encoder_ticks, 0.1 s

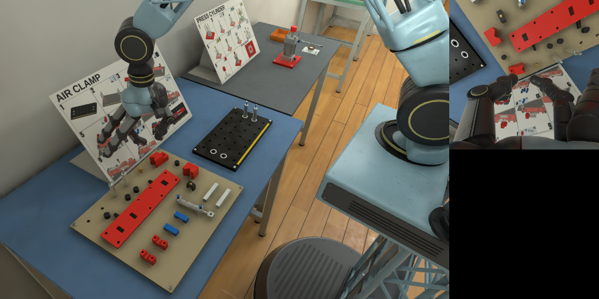R joints -10 38 23 105 -20 41 -25, 641 300 999, 0 1 -100, 36 93 1, 23, tips 0 -24 176, 30 125 157, 0 22 178, -30 125 157. Torso joints 584. Camera 109 683 1547, 42 -60 -68, -79 -61 5
1936,2477,2306,3244,1819,2512,1763,23,0,-24,176,30,125,157,0,22,178,-30,125,157,584

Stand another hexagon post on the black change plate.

1878,2509,2301,3178,1817,2546,1799,23,0,-24,176,30,125,157,0,22,178,-30,125,157,584
